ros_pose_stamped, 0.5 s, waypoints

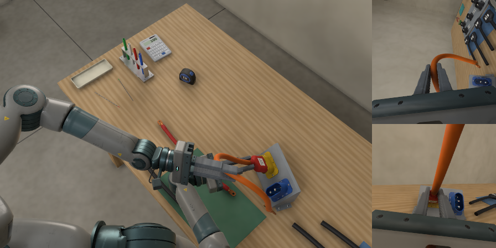R 473 -534 136, 25 -97 -1, -97 -25 -2, 23. L 332 -444 380, -24 -97 -4, -31 11 -94, 18. Camera -50 -337 1288, 52 2 -86, -2 -100 -3
right_pose: {position: {x: 0.4734, y: -0.5338, z: 0.1356}, orientation: {x: 0.557, y: -0.442, z: 0.559, w: 0.426}}
right_gripper: {position: 0.0231}
left_pose: {position: {x: 0.3322, y: -0.4439, z: 0.3796}, orientation: {x: 0.034, y: -0.720, z: 0.665, w: 0.195}}
left_gripper: {position: 0.0181}

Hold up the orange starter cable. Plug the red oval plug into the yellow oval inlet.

right_pose: {position: {x: 0.4787, y: -0.5476, z: 0.1231}, orientation: {x: 0.555, y: -0.441, z: 0.562, w: 0.426}}
right_gripper: {position: 0.0002}
left_pose: {position: {x: 0.3316, y: -0.4407, z: 0.3837}, orientation: {x: 0.035, y: -0.721, z: 0.666, w: 0.188}}
left_gripper: {position: 0.0000}
